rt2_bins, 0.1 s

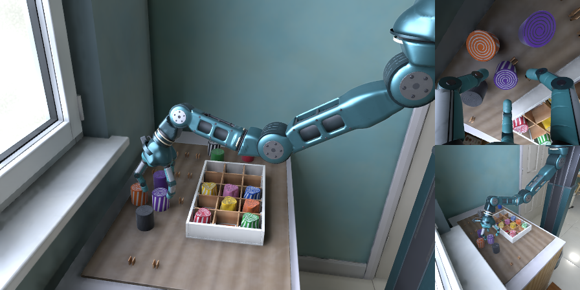R 678 -60 86, -1 0 -100, -96 -27 1, 77, tips 0 -47 153, 41 23 153, -40 23 153. Base. Camera 396 817 707, 11 -88 -46, -99 -14 3

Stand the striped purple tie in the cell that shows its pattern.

0 128 128 128 128 128 128 121 128 128 128 128 128 128 128 128 128 128 128 128
